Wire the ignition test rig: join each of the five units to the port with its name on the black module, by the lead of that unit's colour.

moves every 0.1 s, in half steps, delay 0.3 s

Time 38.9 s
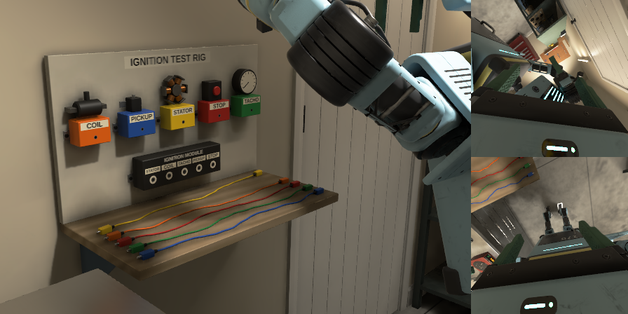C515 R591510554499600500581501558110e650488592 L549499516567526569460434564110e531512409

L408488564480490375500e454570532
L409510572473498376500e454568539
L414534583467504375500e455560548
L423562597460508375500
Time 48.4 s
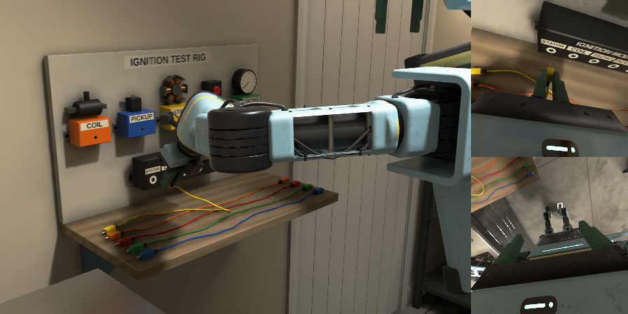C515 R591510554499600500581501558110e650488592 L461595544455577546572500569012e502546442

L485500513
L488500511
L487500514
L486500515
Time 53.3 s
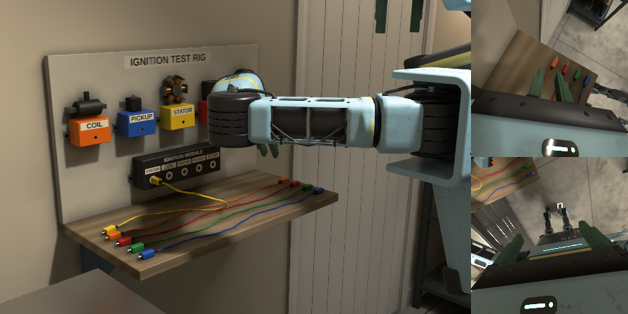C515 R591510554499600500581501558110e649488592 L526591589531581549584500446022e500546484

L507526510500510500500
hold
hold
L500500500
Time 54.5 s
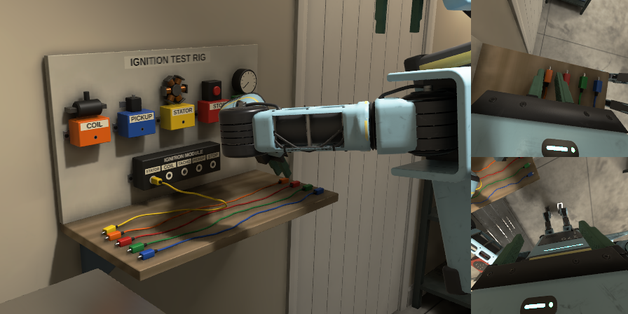C515 R591510554499600500581501558110e650488592 L535607596542582539568500427022e505555498

L500506500
hold
L500500500500500500478
hold
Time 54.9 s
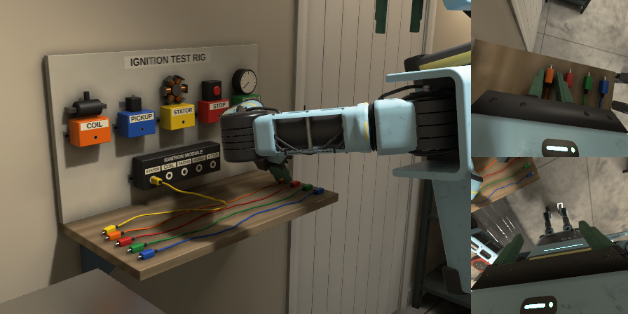C515 R591510554499600500581501558110e650488592 L535611596542582539568500427022e505557498

hold
hold
hold
hold
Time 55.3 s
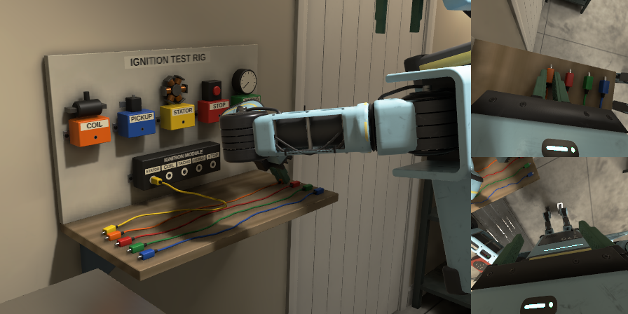C515 R591510554499600500581501558110e650488592 L535611596542582539568500427013e505558498

L499474498500496500500
L499446498500492500500e492466491
L497424495500482500500
L493414490498470501500
L483410483500464500500
L477414477500464500500
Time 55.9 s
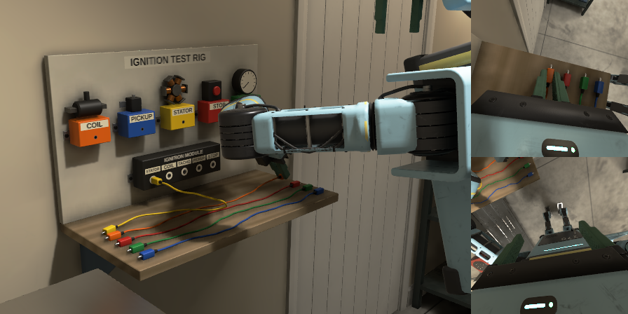C515 R591510554499600500581501558110e650488592 L535605596541582541570500429012e504554497

L471422469500464500500e488452455
L465424463500464500500e490452446
L458434456499464498500
L450440449499464498500
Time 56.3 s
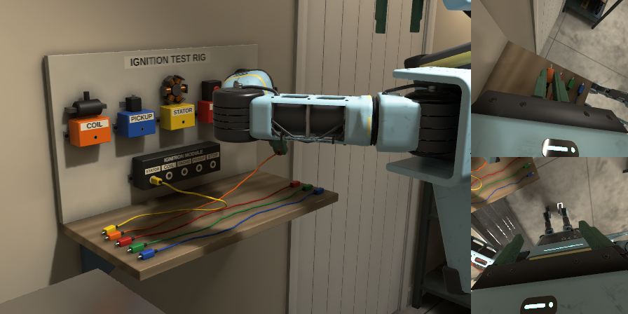C515 R591510554499600500581501558110e650488592 L532587592530582549585500448012e501544489

L444452444498464501500
L440460442498464501500
L435472441500464500500
L432482440500464500500e502494436
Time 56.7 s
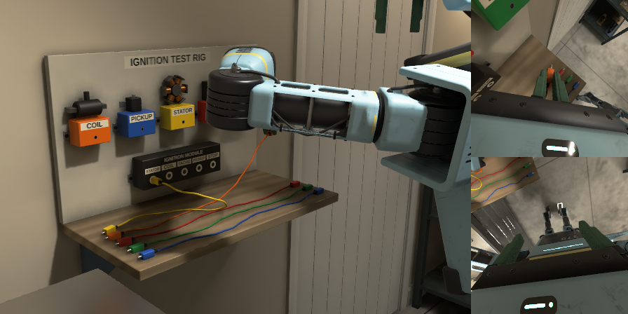C515 R591510554499600500581501558110e650488592 L523573583516582555596500473012e499536477

L428492438500464500500e505496436
L428504438498464501500
L426516442498464501500
L425526447498464501500
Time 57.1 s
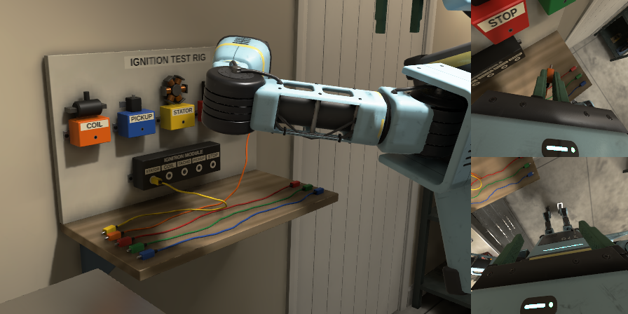C515 R591510554499600500581501558110e650488592 L509566571500582558600500500012e499534463

L425538452500462500500
L428550459500462500500
L432560469498464501500
L438566480498464501500
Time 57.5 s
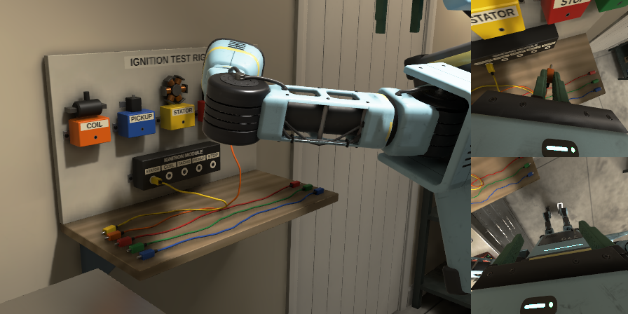C515 R591510554499600500581501558110e650488592 L493569558485582556596500526012e500536451

L446574491500464500500e496510512
L453576498500464500500
L466564507498472501500
L477550509498482501500
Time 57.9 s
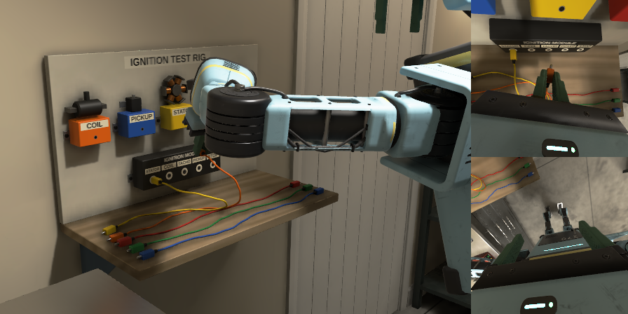C515 R591510554499600500581501558110e650488592 L479581552470582549586500551012e501540447

L490528507501492502500
hold
hold
hold
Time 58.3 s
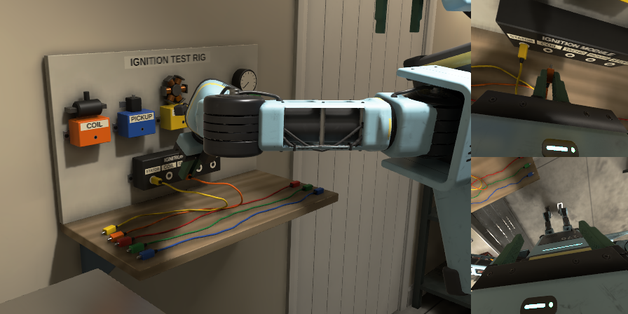C515 R591510554499600500581501558110e649488592 L471594553461582542573500568012e499543453

L500500500
hold
hold
L485498503499498498500
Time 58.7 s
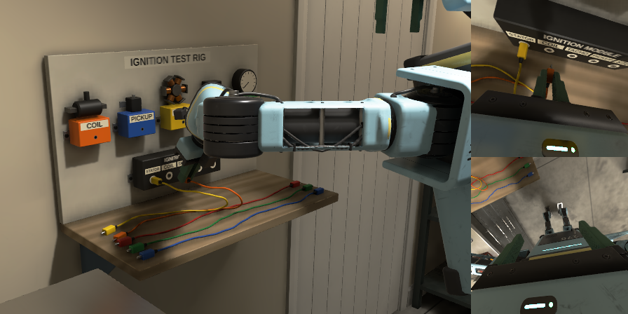C515 R591510554499600500581501558110e649488592 L470596553460582542573500569012e499543453

L473498507
L471500510
L477500513
L483498514
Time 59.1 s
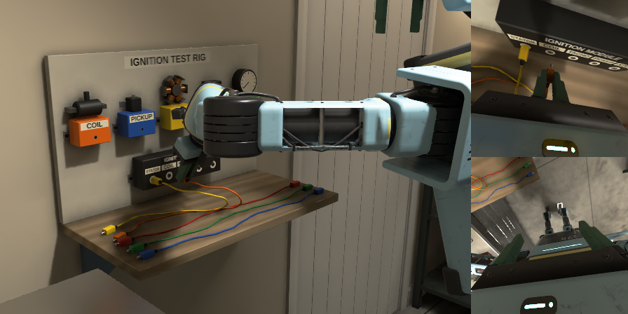C515 R591510554499600500581501558110e649488592 L468595553461582541572500569012e499543453

L489500512
L489500512
L484500516
L479500522
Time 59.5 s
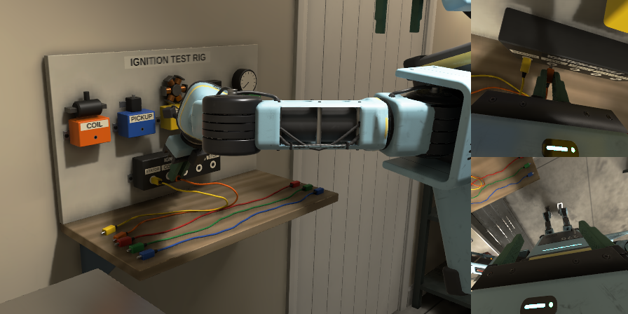C515 R591510554499600500581501558110e649488592 L464595556461582541572500569012e499543457

L474500525
L468502532
L463502535
L467502533
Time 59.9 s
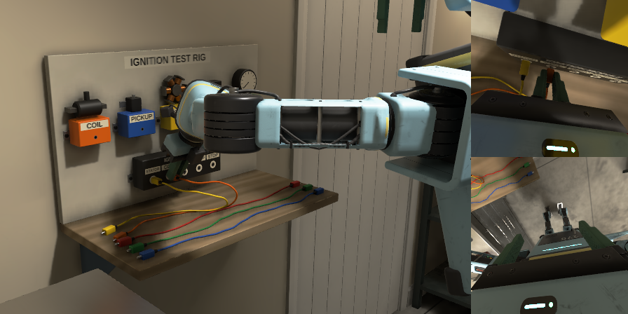C515 R591510553499600500581501558110e649488592 L463595557462584539572500569012e499543460

L470502528507500507500
L484502516
L497502502e502496479
L500500500
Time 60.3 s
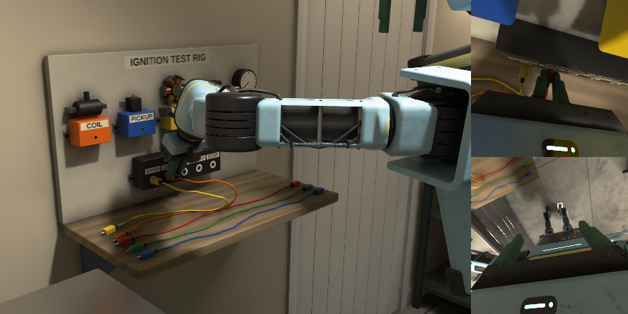C515 R592509552499600500581501558110e649488592 L462595558463584539572500569012e498543462

L502500499
hold
hold
hold
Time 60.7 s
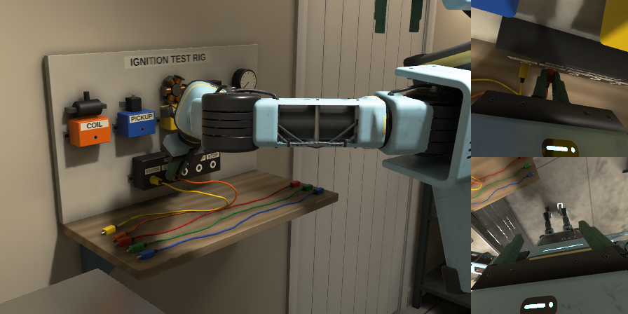C515 R590510554499600500581501558110e650488592 L462595558461582541572500569012e498543459

hold
hold
L502500499500500500510
hold
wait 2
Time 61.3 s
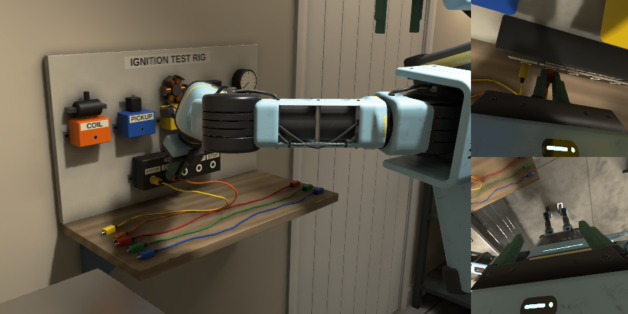C515 R591510554499600500581501558110e650488592 L462595558460582541572500569012e499543459

L500500500
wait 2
L513478491500506500500
L529458485500512500500
L546454493500522500500
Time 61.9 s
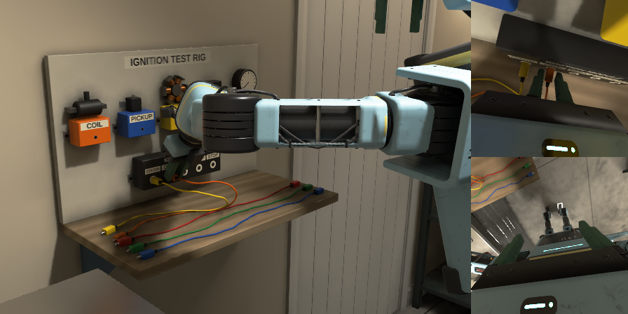C515 R591510554499600500581501558110e650488592 L463595557460582541572500569022e499543459

L562464508500532500500
L570474520502538499500
L574482529501540497500
L573488532499540498500e498492511
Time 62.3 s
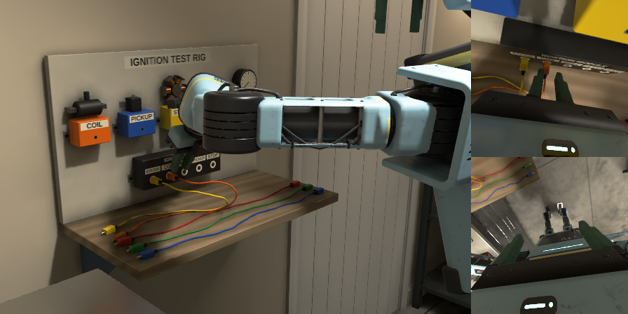C515 R591510554499600500581501558110e650488592 L468589556464582545578500562022e499541454

L574492534500540500500e497492514
L573496535500540500500e498494521
L572498538502540499500
L571502536502538499500
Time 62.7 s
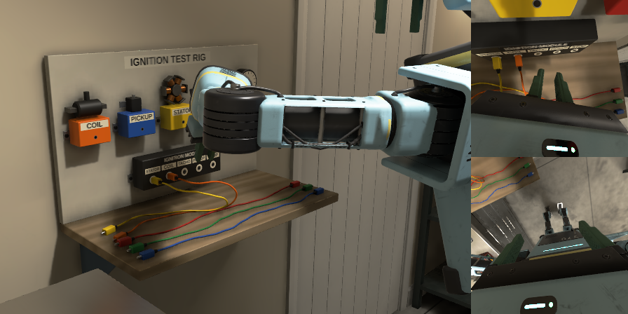C515 R591510554499600500581501558110e650488592 L484584561479582553593500537022e499540454

L570506534500538500500
L572504538500540500500
L569508537500540500500
L569510537502538499500e499500544
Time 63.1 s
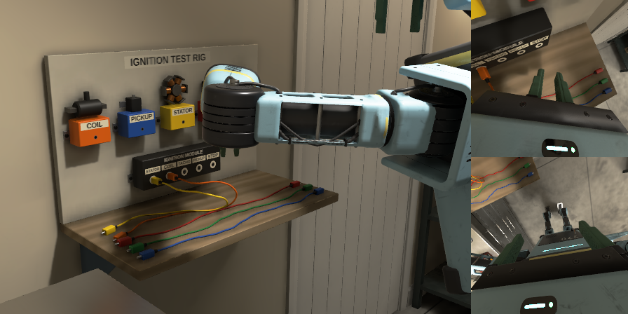C515 R591510554499600500581501558110e650488592 L499584568495582557600500509022e499540459

L569512537502540499500
L568514536500540500500
L567518534500538500500
L567522534502538499500
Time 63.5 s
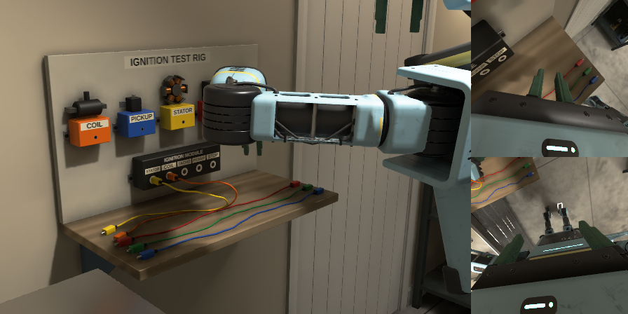C515 R591510554499600500581501558110e650488592 L515586576511582556598500480022e498540468

L564526533501538497500
L562532533499540498500e511516558
L554538529500538500500
L540544519500530500500
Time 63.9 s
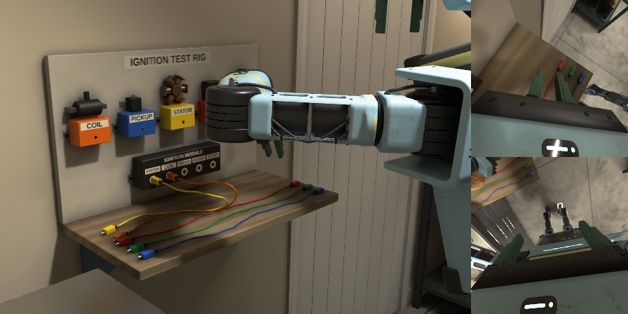C515 R591510554499600500581501558110e650488592 L529590583527582551588500453022e499543479

L524542510500520500500
L511526505500510500500
L503508501
hold
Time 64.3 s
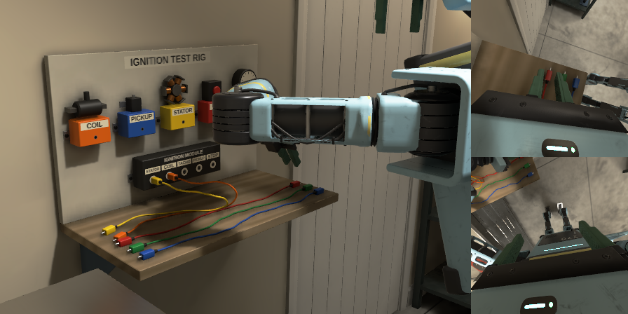C515 R591510554499600500581501558110e650488592 L540597589540582541572500431022e502548490

hold
L499518498
L501534497500502500500
L501540497
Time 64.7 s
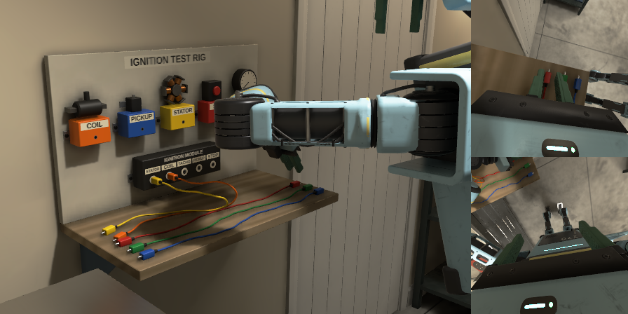C515 R591510554499600500581501558110e650488592 L542601589542582539569500428022e502550492

L500534500
L500528500
L500520500e500504500
L500512500e500498500
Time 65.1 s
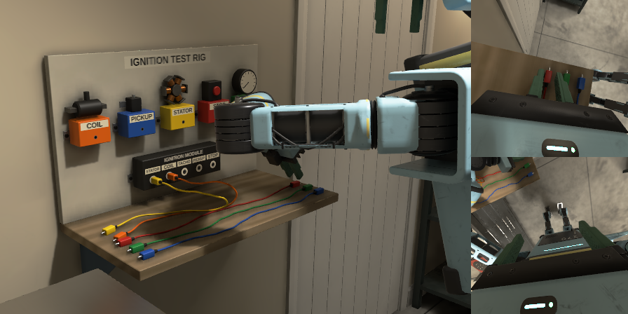C515 R591510554499600500581501558110e650488592 L542606589542582539568499427022e502553492

hold
L500502500
L500502500500500500478
hold
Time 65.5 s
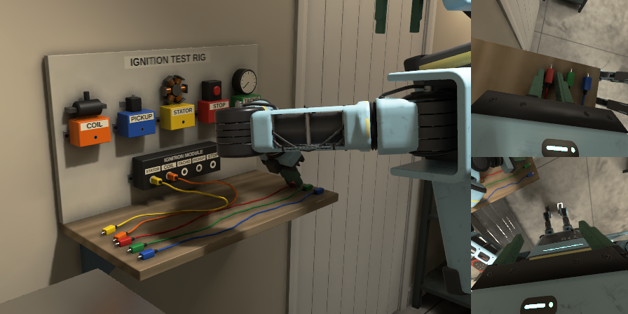C515 R591510554499600500581501558110e649488592 L542611589542582539568500427022e503554492

hold
hold
hold
hold
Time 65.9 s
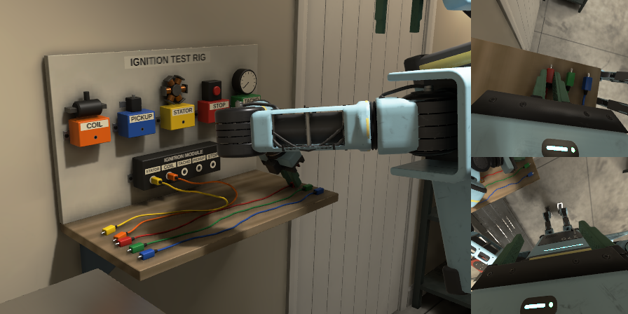C515 R591510554499600500581501558110e650488592 L542611589542582539568500427013e503554492

L500474500500496500500
L498446501500490500500
L496432501501478502500
L492434498500466500500
L486434497500462500500e492452478
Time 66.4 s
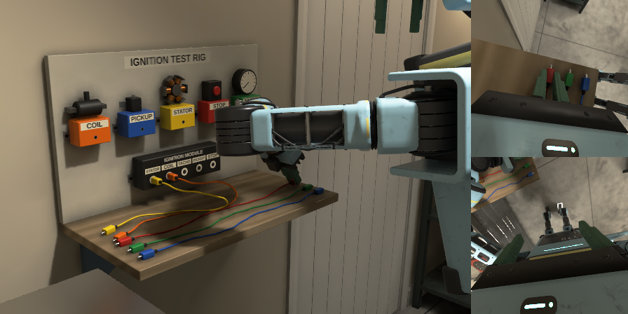C515 R590510554499600500581501558110e650488592 L542607589541582540570500429012e502553492

L484434494500462500500
L480434492500460500500
L477438487499460498500
L470440484499460498500
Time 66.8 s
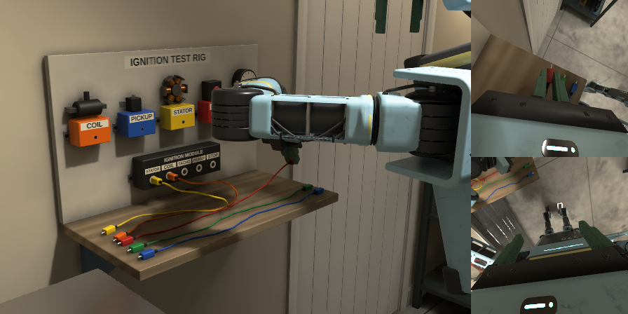C515 R591510554499600500581501558110e650488592 L540593589530582549585500447012e501545488

L464446479498460501500
L457452476498460501500
L451462471500460500500e499476467
L445476470500462500500e498480462
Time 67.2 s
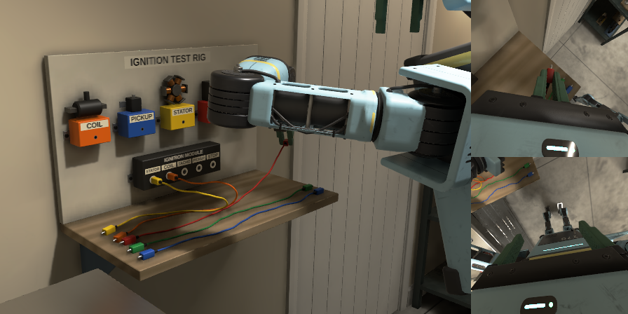C515 R591510554499600500581501558110e650488592 L534580586515582556597500475012e500537483

L437488468500462500500
L436504474499460498500
L435520477497460499500
L439532482498460501500
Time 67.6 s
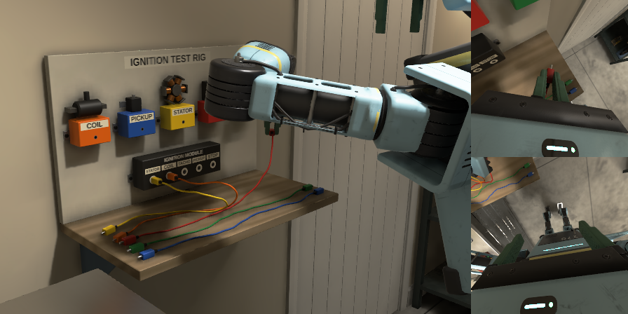C515 R591510554499600500581501558110e650488592 L523573580498582558600500503012e500532475

L443542488498460501500
L451548495498460501500
L454552500498460501500
L460556506501462502500e502512530
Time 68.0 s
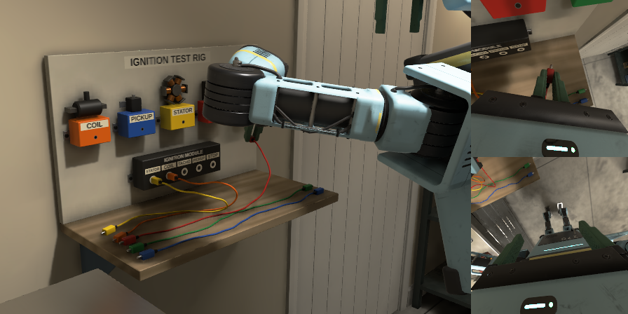C515 R591510554499600500581501558110e650488592 L509577575482582554595500533012e499533471

L464556508501462502500
L472550509500470500500
L480542509500478500500
L490524507500488500500
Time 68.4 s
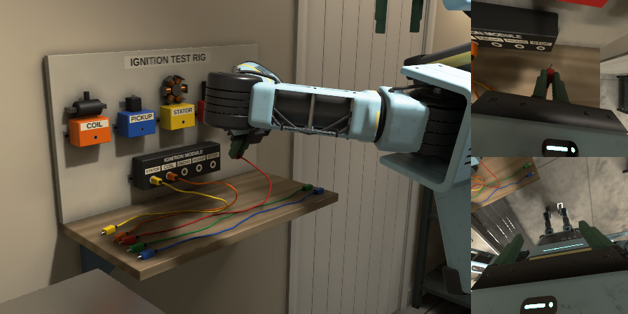C515 R591510554499600500581501558110e650488592 L500589576467582547581500558012e499536474

L497508502
hold
hold
L487498502
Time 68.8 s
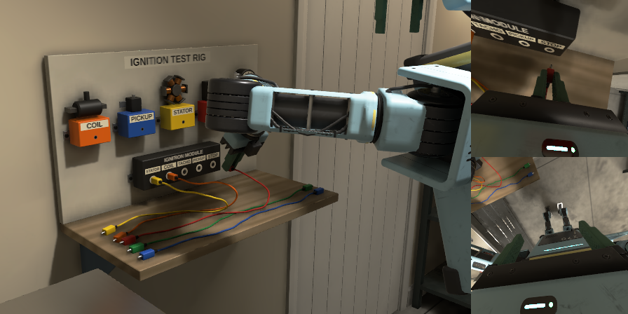C515 R591510554499600500581501558110e650488592 L496596578461582541572500569012e499540480

L473498507
L472498509
L479498512
L485498513
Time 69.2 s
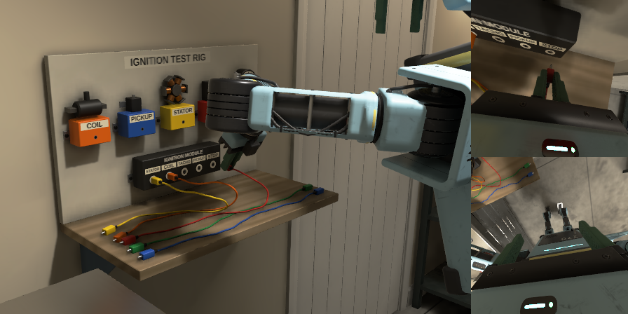C515 R591510554499600500581501558110e650488592 L494595578461582541572500569012e499540480

L488500511
L487500514
L484498516
L479498519
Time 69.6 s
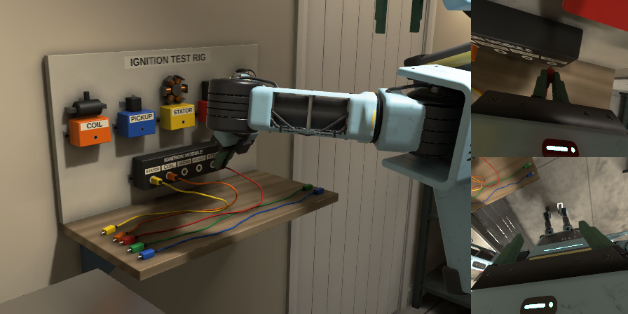C515 R591510554499600500581501558110e650488592 L490595580461582541572500569012e500540481

L475500524
L470500530e504496517
L468500532
hold
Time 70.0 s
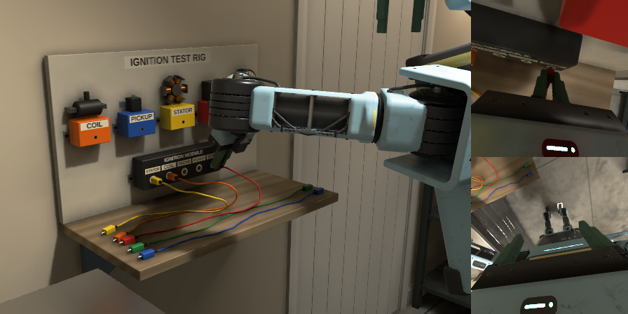C515 R591510553499600500581501558110e650488592 L489595582462584540573500569012e500540484

L470500528
L483500514
L497500499
L501498497
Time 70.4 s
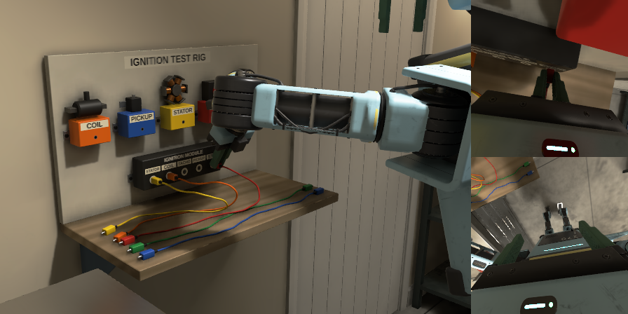C515 R592509552499600500581501558110e650488592 L488595582463584539572500569012e501539486

L503498498
hold
hold
L503498498
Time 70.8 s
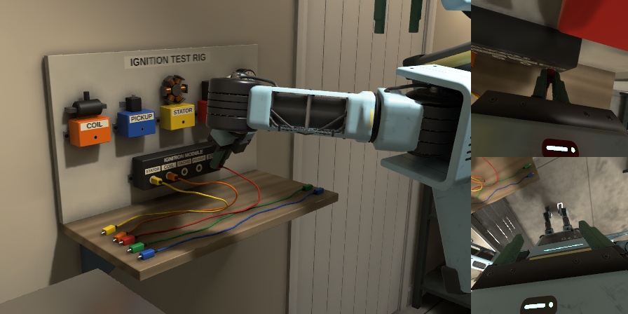C515 R590510554499600500581501558110e649488592 L488595582461583541573500569012e500540483

hold
L503498498500500500510
hold
hold
hold
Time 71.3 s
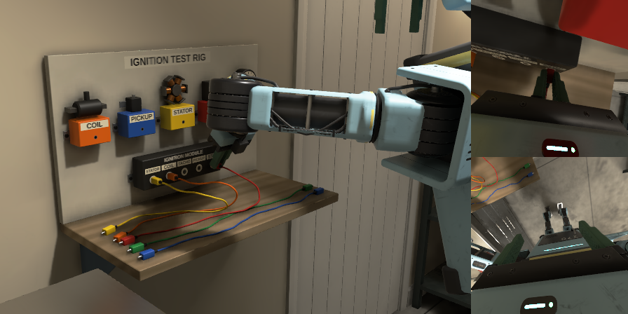C515 R590510554499600500581501558110e650488592 L488595582461582542572500569013e500540483

hold
hold
hold
L512480489500506500500
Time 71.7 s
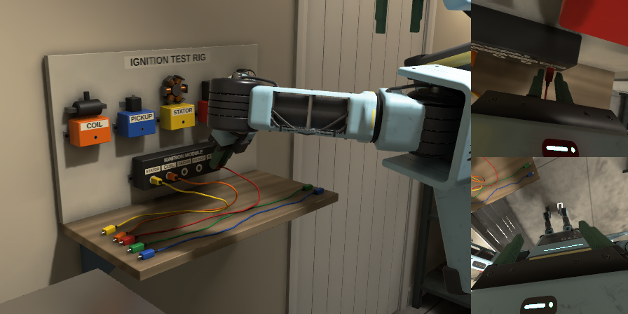C515 R591510554499600500581501558110e650488592 L489595582461582541572500569022e500540483

L524462481500512500500
L535456483500524500500
L541466489500534500500e497482468
L548472496500538500500
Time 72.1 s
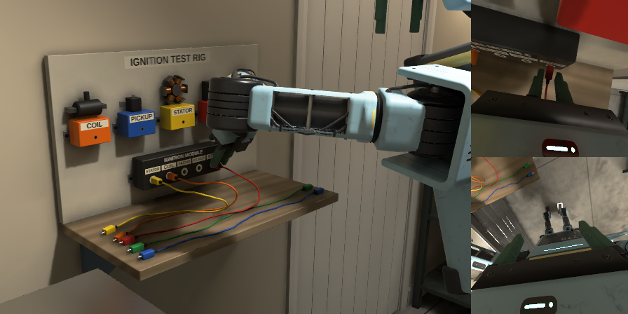C515 R591510554499600500581501558110e650488592 L490593581462582543574500567022e500539482

L553480500500538500500
L554486501502538499500
L557490502502540499500
L558494504500540500500
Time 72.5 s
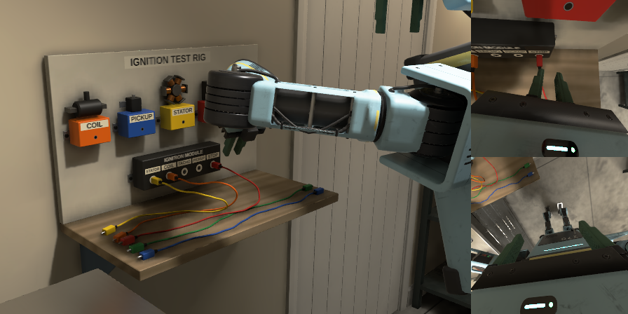C515 R591510554499600500581501558110e650488592 L500586578473582550588500547022e499536475

L559498505500540500500
L559500508499538498500
L558504506499538498500e500498507
L558506506502540499500e501498509
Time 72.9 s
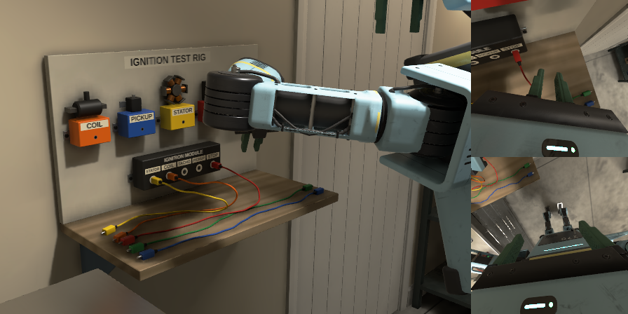C515 R591510554499600500581501558110e650488592 L512584579488582556598501519022e499536473

L558508506502540499500
L559510508500540500500
L556514507500538500500
L553516507502538499500
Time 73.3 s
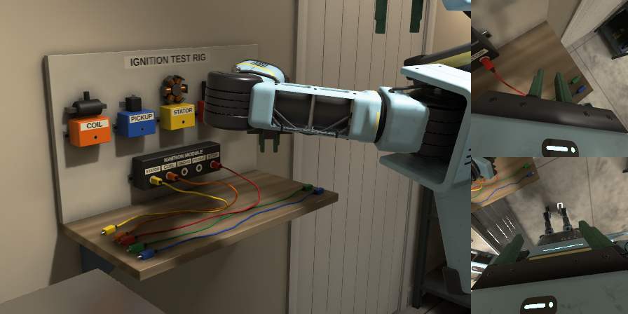C515 R591510554499600500581501558110e649488592 L524585580505582557600500490022e499536474

L553520507502538499500
L552526505500540500500
L548530503500540500500
L543536502500538500500e505518528
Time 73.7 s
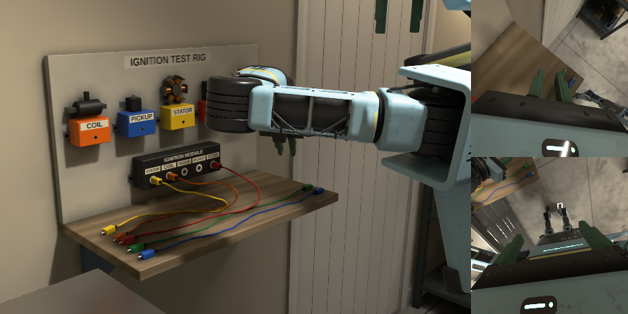C515 R591510554499600500581501558110e650488592 L537588581522582553593500462022e499538478

L536538502500536500500e505520528
L526540502500530500500e504524524
L514538500500522500500e503524515
L504520499502512499500e502512506
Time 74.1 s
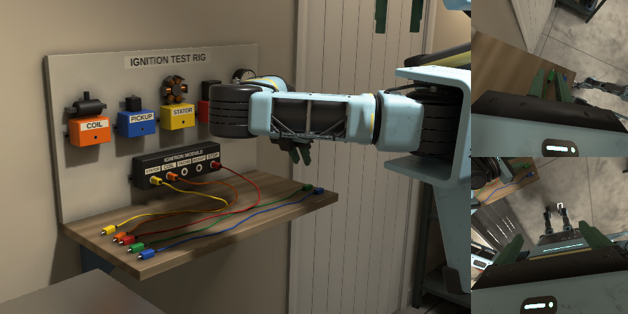C515 R591510554499600500581501558110e650488592 L546595582535582545578500438022e500543484

hold
L500502500500500500500
hold
L500502500
